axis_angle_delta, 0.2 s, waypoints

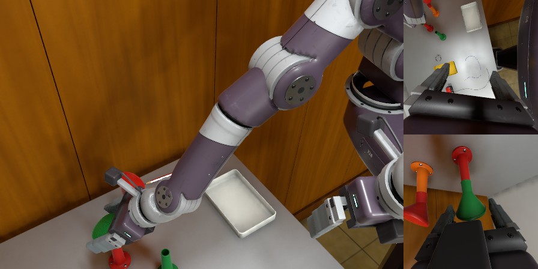R 595 -282 131, 59 -42 -69, 59 81 1, 82. L 284 17 373, 2 -35 -94, -96 25 -11, 94. Camera 604 242 872, -28 -66 -70, -92 39 0

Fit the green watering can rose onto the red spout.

right position: -0.6 0.5 1.2; gripper: 8.8
left position: 0.0 0.0 0.0; rotation: -0.23 -0.95 -0.20 0.1
